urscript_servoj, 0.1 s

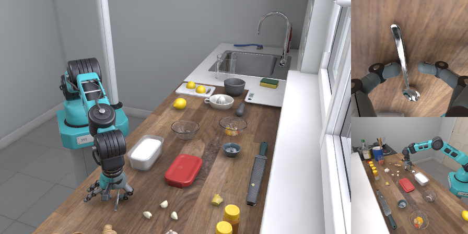R joints -1 58 59 -1 71 117, 619 17 6, -16 0 -99, -42 -90 7, 19, tips 0 -18 107, 19 86 108, 0 16 109, -19 86 108. Camera 1345 -89 674, -81 35 -47, 40 92 -1
servoj([-0.0251, 1.0203, 1.0326, -0.0133, 1.2459, 2.0476])
rq_move(210)
set_thumb([0.000, -0.018, 0.107])
set_index([0.019, 0.086, 0.108])
set_middle([0.000, 0.016, 0.109])
set_ring([-0.019, 0.086, 0.108])

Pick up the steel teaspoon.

servoj([-0.0257, 1.0176, 1.0335, -0.0137, 1.2478, 2.0486])
set_index([0.019, 0.085, 0.109])
set_ring([-0.019, 0.086, 0.109])
